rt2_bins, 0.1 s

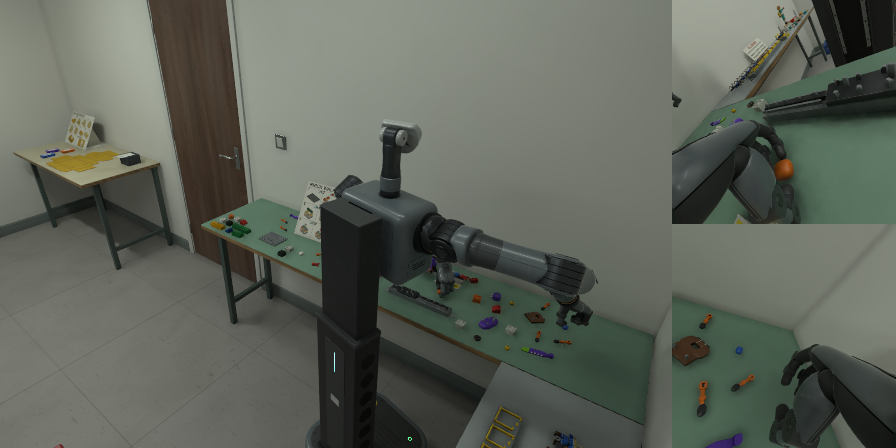R 498 -458 923, -1 0 -100, 91 -42 -1, 13, tips 17 26 107, 26 67 109, 6 44 75, -13 41 67. L 462 45 780, -1 0 -100, 53 85 0, 21, tips 17 -21 108, 26 -72 109, 6 -44 75, -13 -40 67. Base. Camera -815 -817 1889, 55 69 -46, 78 -63 0

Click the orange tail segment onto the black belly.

0 128 128 128 128 128 128 220 128 128 128 128 128 128 128 128 128 128 128 128 128 128 127 128 128 128 199 128 128 128 128 128 128 128 128 128 128 128 128 128 128 128
